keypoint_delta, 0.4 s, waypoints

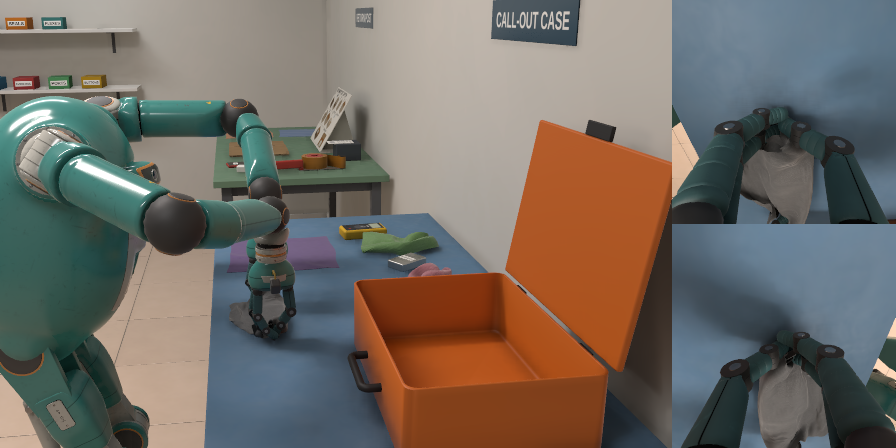R -128 598 1357, 0 100 -1, -97 0 -22, 0, tips 0 -3 146, 12 1 147, -12 9 147. L -155 601 1553, 0 100 0, 100 0 2, 0, tips 0 2 141, 12 -4 144, -12 -9 145. Base. Camera 1419, 0 27 96, 100 1 0

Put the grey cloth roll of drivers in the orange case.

R500491500t500521488i500485492m500483492 L501491499t500490495i500507497m500512495
